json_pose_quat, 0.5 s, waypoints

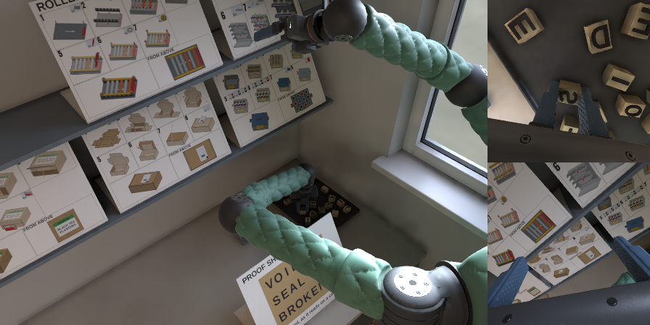R 589 440 945, 69 52 -51, 29 -84 -46, 110. L 839 280 27, 0 0 -100, -10 -100 0, 25. Base. Camera -372 644 1442, 74 -8 -67, -15 -99 -5
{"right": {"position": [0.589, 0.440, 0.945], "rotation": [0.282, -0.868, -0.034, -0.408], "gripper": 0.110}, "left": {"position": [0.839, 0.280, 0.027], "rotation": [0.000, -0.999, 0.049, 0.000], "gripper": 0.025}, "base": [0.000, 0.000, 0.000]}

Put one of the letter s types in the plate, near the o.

{"left": {"position": [0.839, 0.285, 0.064], "rotation": [0.001, -0.998, 0.057, 0.001], "gripper": 0.000}, "base": [0.000, 0.000, -0.001]}
